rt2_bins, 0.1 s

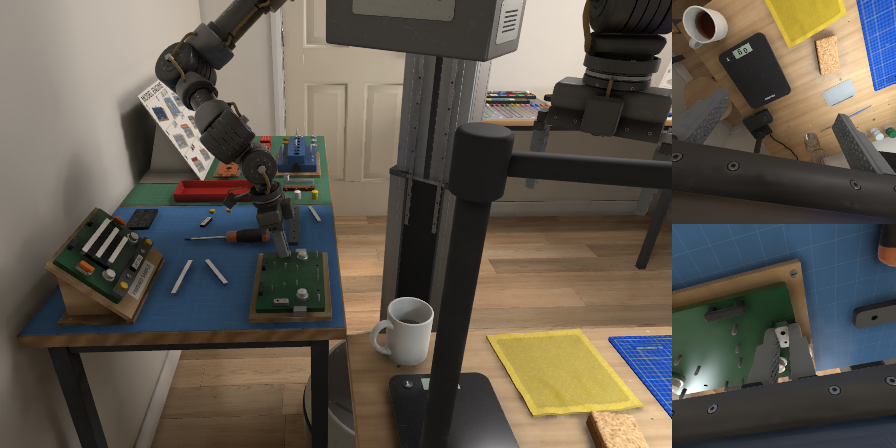R 318 -148 38, -14 17 -98, -78 -63 0, 12. L 398 412 363, 0 0 -100, 0 100 0, 110. Camera 998 479 590, -72 -51 -47, -59 81 2

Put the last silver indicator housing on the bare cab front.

0 128 128 128 128 128 128 255 128 128 128 128 128 128 0
